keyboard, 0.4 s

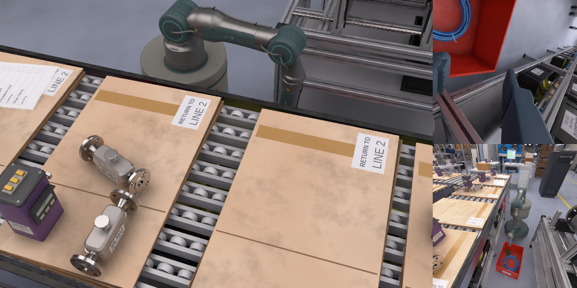R 349 1548 1202, 68 64 -36, 57 -77 -30, 77. Camera 1975, -4 76 65, 100 6 0

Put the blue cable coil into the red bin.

esc
